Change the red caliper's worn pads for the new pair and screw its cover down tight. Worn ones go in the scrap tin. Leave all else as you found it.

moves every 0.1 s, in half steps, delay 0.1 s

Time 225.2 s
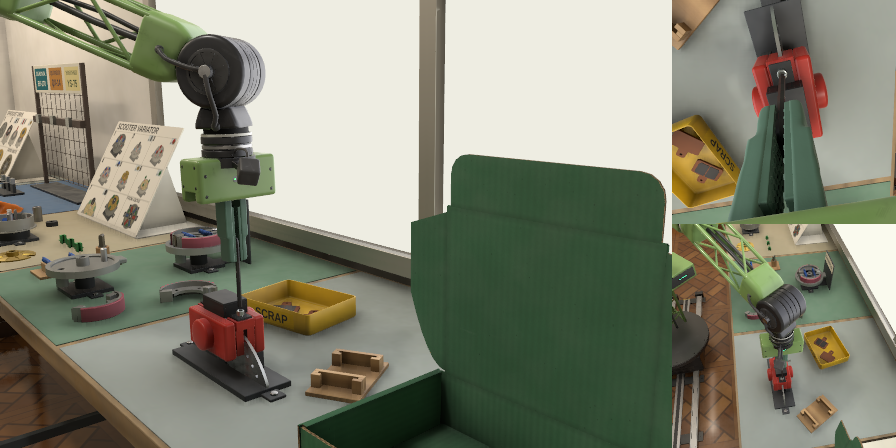C512 R467560467502600497425499434004e358463493

R500500500
hold
R500502500
R500506500
R500508500
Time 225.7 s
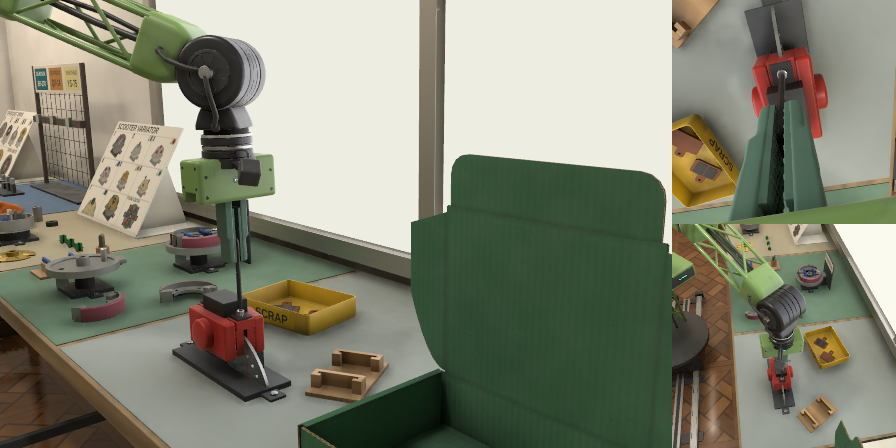C512 R467560467502600497425499434004e358463493

R500508500
R500508500500508500500
R502506501500522500500
R503502502500546500500
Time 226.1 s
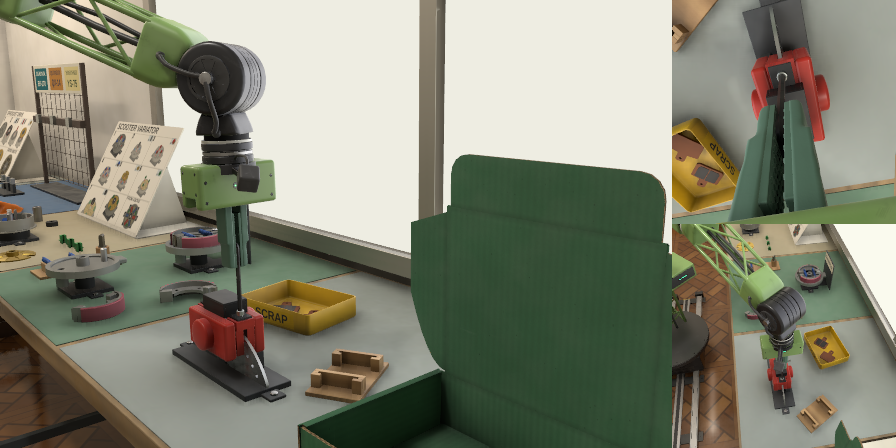C512 R467562467502600497424499436004e358463493

R503502502500568500500
R503502502500578500500
R504502500500580500500
R504502500500578500500
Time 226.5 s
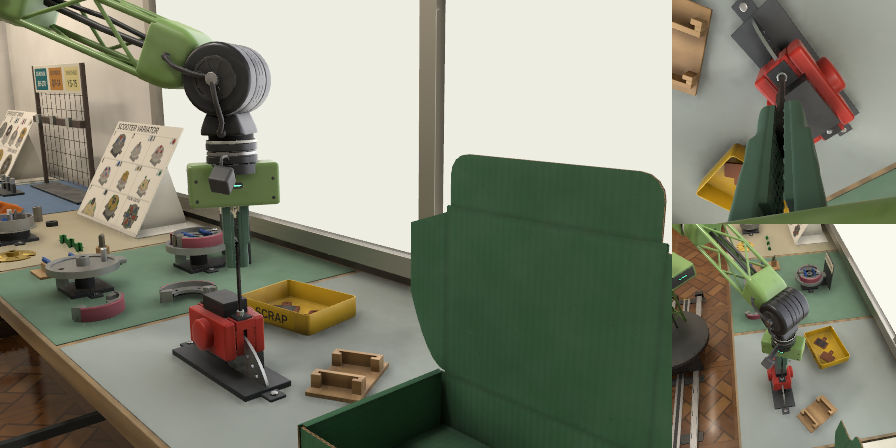C512 R468562467500600497402499483004e360464494

R504502500500576500500
R505502498500578500500
R505502498500580500500
R504502497500582500500
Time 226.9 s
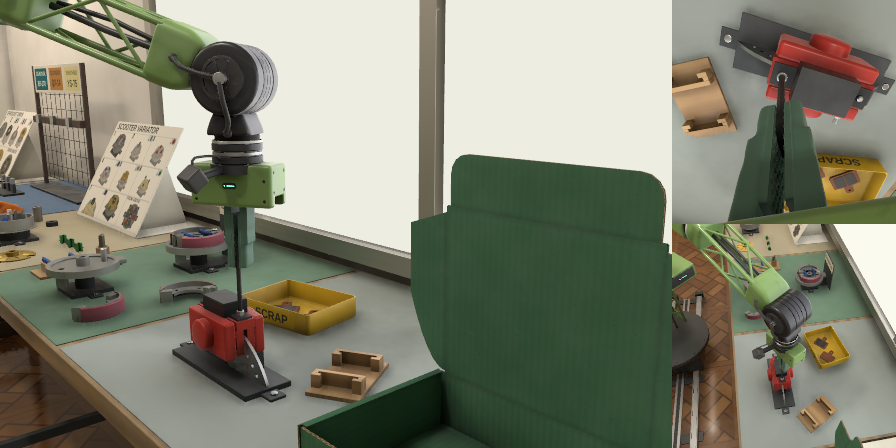C512 R468562467498600497406499533004e361466493

R504502497500582500500
R503502495500582500500
R503502495500580500500
R503502495500578500500
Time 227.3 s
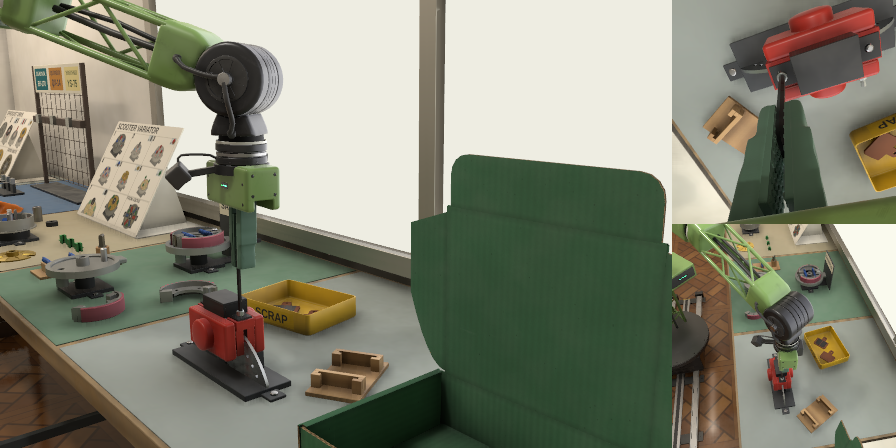C512 R469562467497600499442499582004e363468492

R500502496500576500500
R500502496498576499500
R500502496500580500500
R500502496500582500500
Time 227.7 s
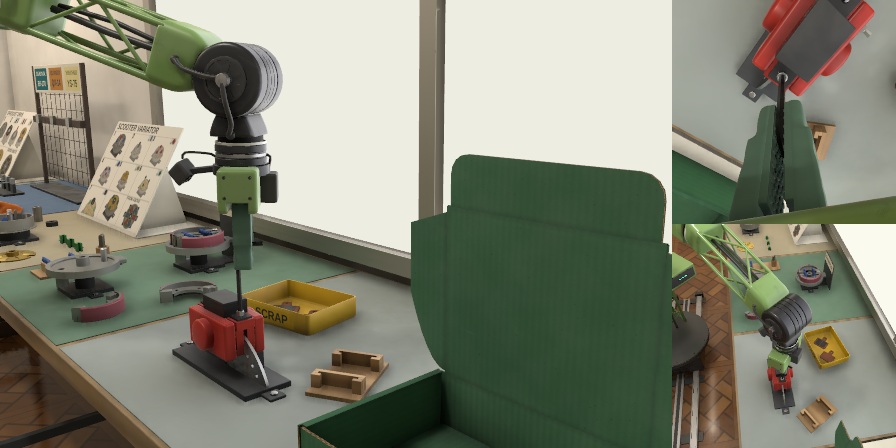C512 R470562465497600501504500600004e363469491

R498502495500582500500
R497502496500580500500
R497502496500580500500
R497502496500578500500
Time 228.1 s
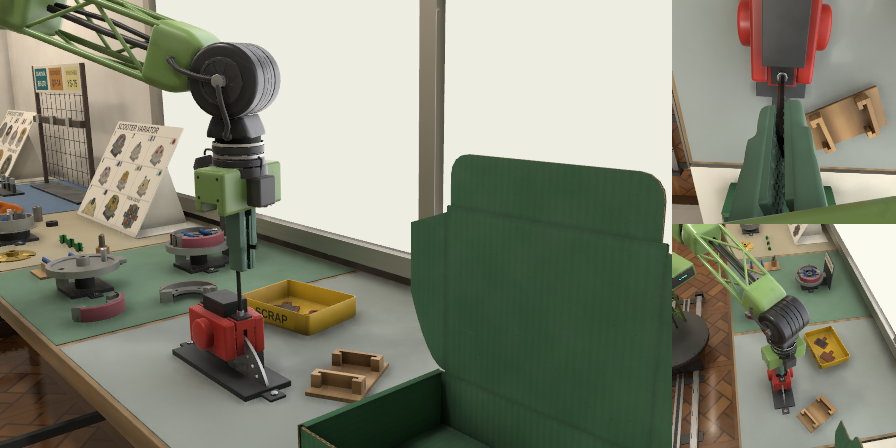C512 R469562464498600502561499580004e362469490

R497502496499576502500
R495502497500578500500
R495502497500580500500
R494502499500580500500
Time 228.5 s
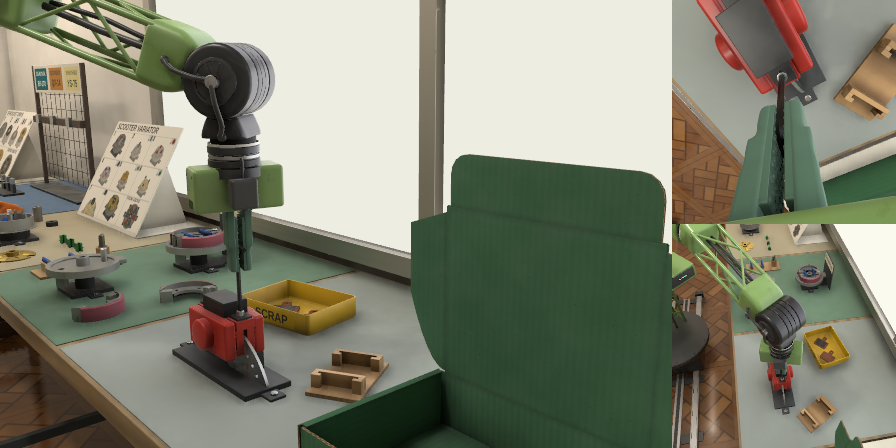C512 R468562464500600503595499533004e361467490

R496502500499582502500
R496502500500582500500
R495502502500580500500
R495502502500578500500
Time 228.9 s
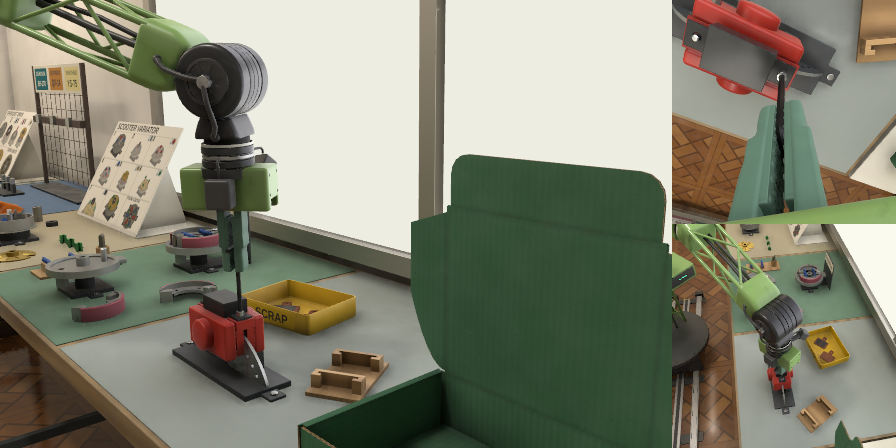C512 R467562464501600503596499472004e360466490

R496502503500576500500
R496502503502578501500
R496502503500580500500
R498502503500580500500
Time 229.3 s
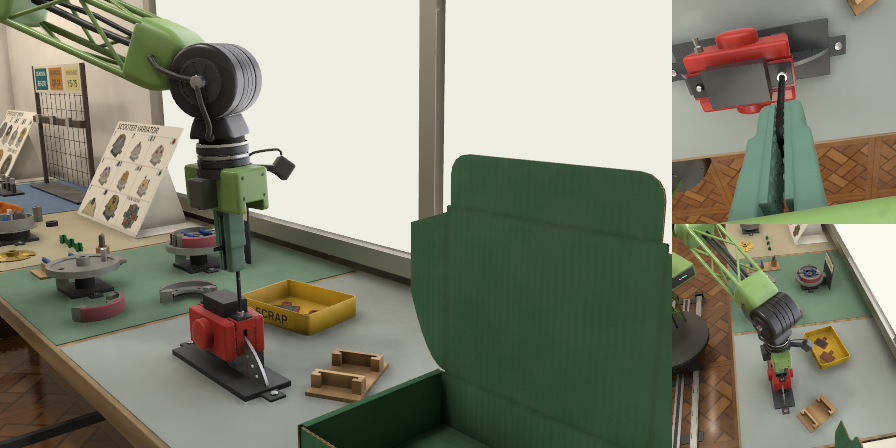C512 R467562464503600502565499424004e358464490

R497502505500576500500
R498502503500562500500
R498500503500544500500
R500498500501518503500
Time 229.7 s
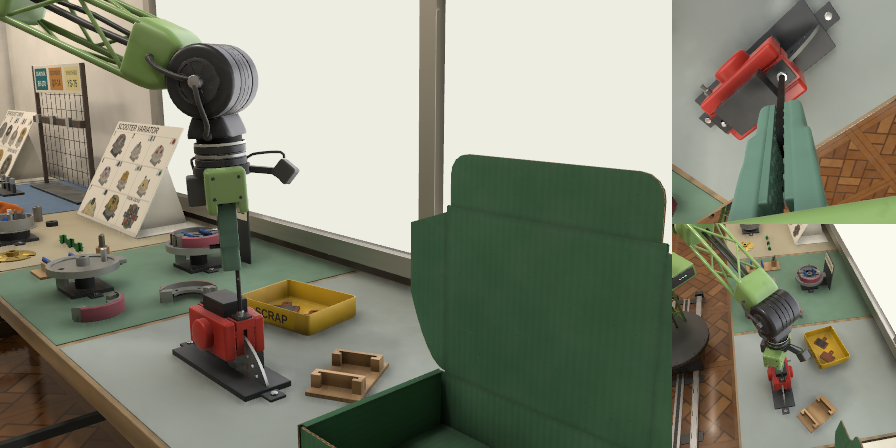C512 R466562465504600500519499402004e357462491

R500494500499494502500
R500490500500488500500
R500488500
R500492500
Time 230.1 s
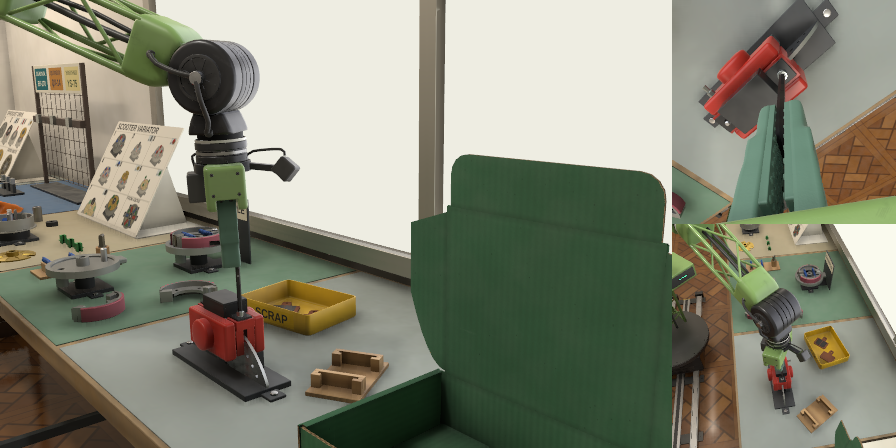C512 R466561465503600500520500402004e357462491

hold
hold
hold
R501500498500482500500
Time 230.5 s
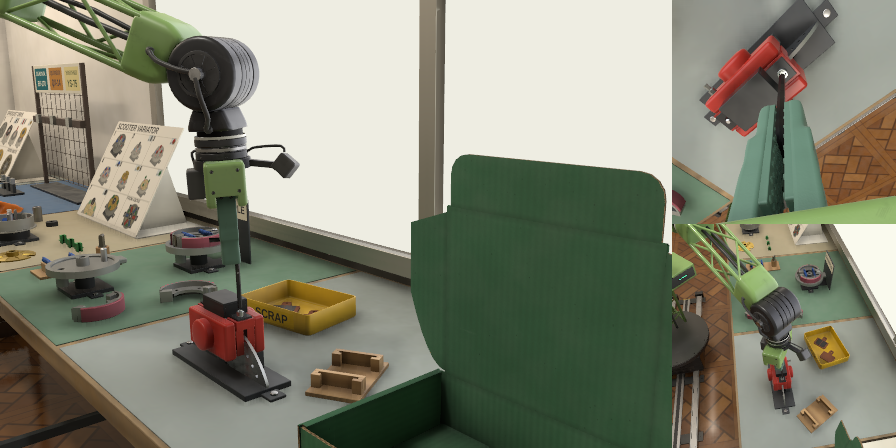C512 R466560465503600500520500402004e357462492

R502500497500460500500
R502500497500440500500
R502500497500426500500
R503500495500420500500
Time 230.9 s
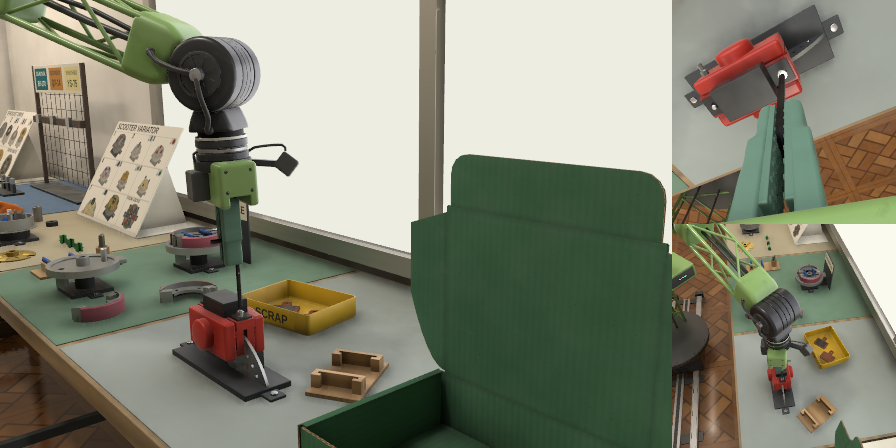C512 R466560465503600501552500414004e357463491

R505500496500420500500
R504500497500420500500
R504500497500418500500
R505502498500418500500
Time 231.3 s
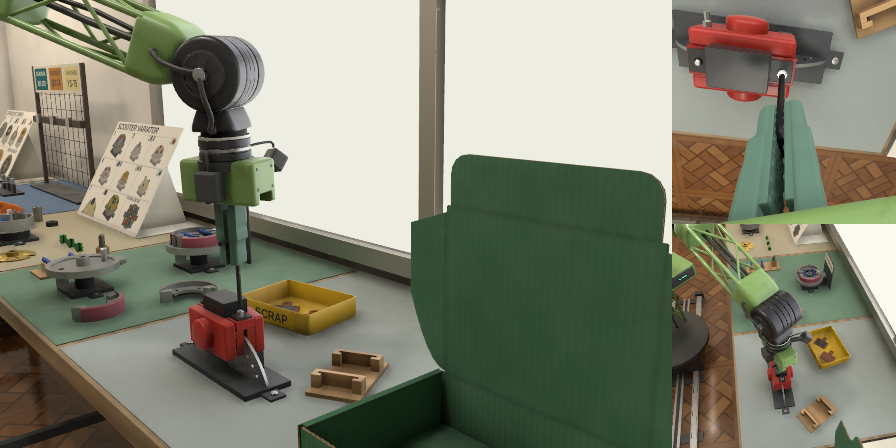C512 R467560464502600503591499459004e358464490

R505502498500418500500
R504500500500420500500
R504500500500420500500
R506500501500418500500
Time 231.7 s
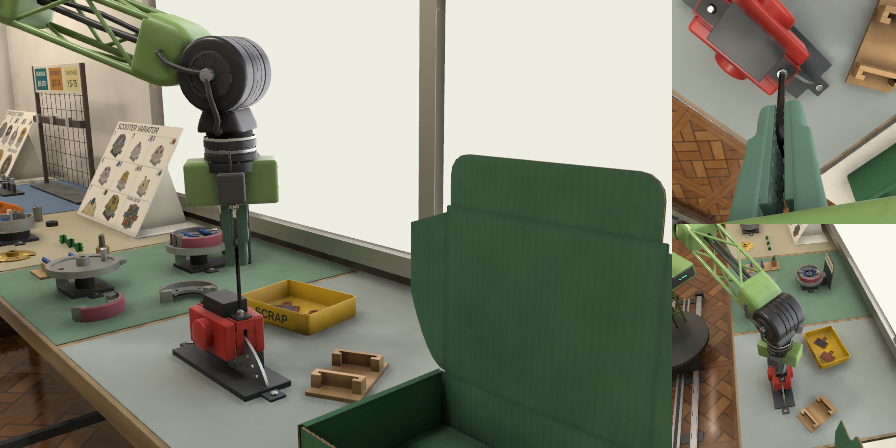C512 R468560464500600503598499519004e360466489

R505500503500418500500
R503498504500418500500
R503500504500418500500
R503500504500420500500
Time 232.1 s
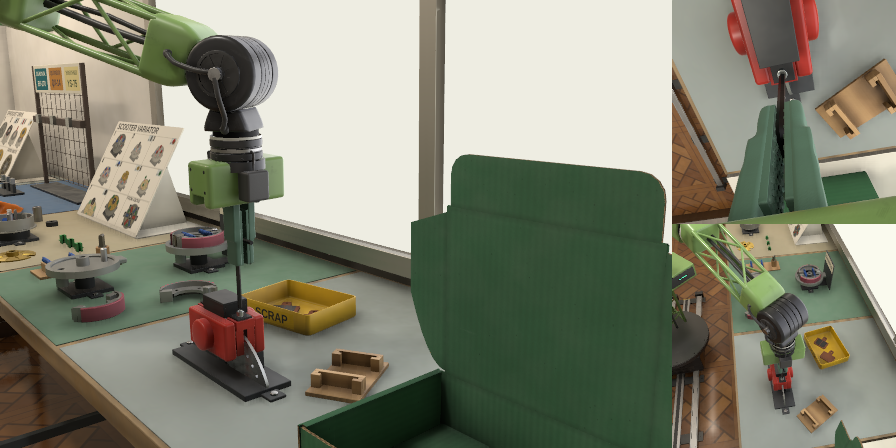C512 R469560464498600503569499572004e362468490

R504502505500420500500
R502500505500418500500
R502500505500418500500
R500498504500418500500
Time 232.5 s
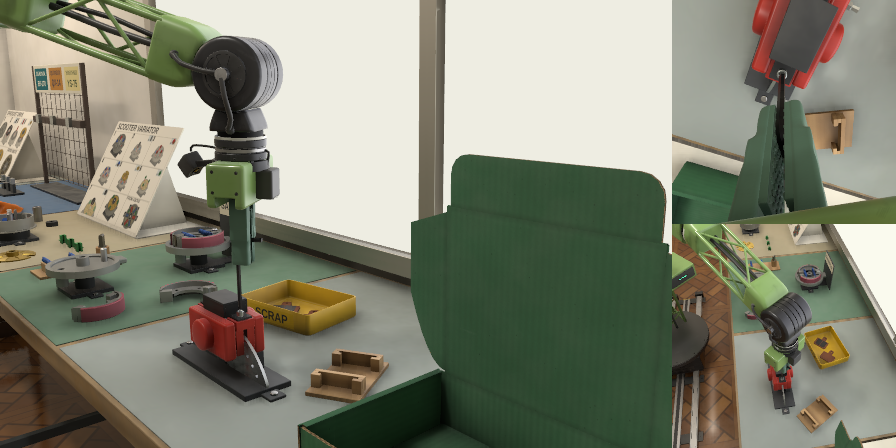C512 R470560465497600501515499599004e362469491

R500500504500418500500
R499502506500420500500
R497500505500420500500
R498500503498418499500
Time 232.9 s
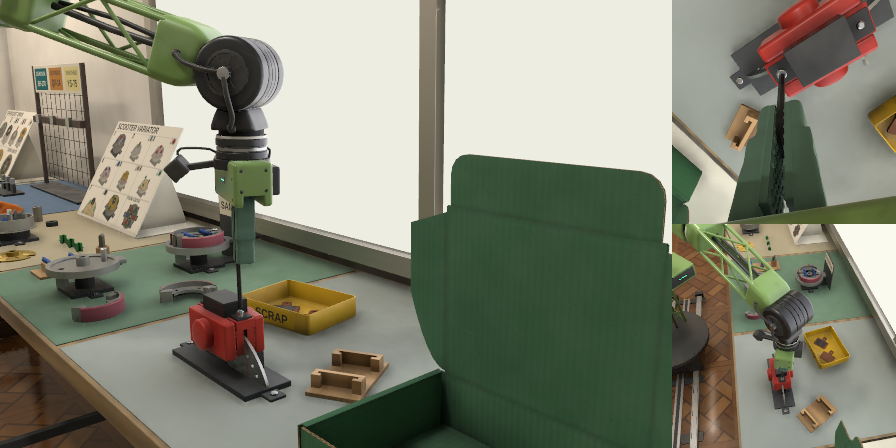C512 R470560466497600500456499590004e362468492

R496500503498418499500
R496500503500420500500
R496498503500420500500
R495498502500418500500
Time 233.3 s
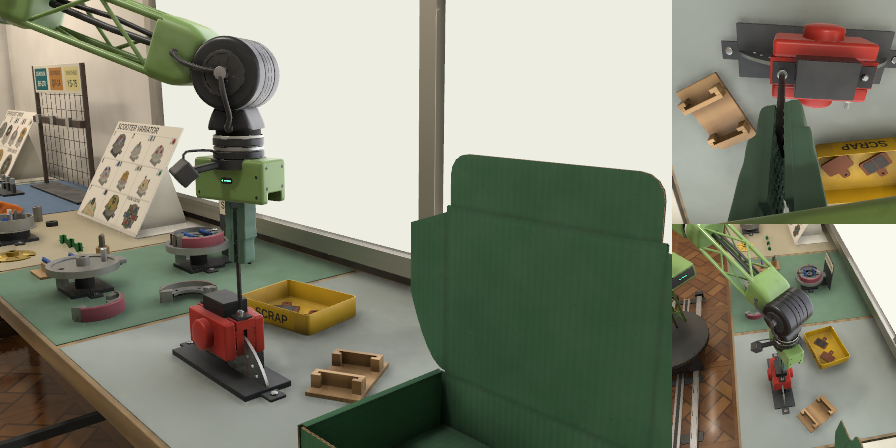C512 R469560467498600498412500548004e361467493

R495498502500418500500
R496500500500418500500
R496502500500418500500
R494500499500420500500
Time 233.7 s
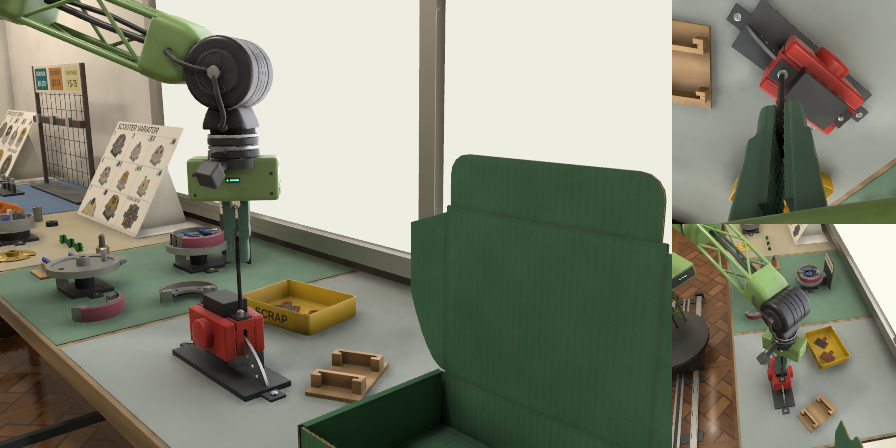C512 R468560467500600497401500489004e360465494

R495500497500422500500
R497500498500434500500
R498500499500450500500
R498498499500472500500
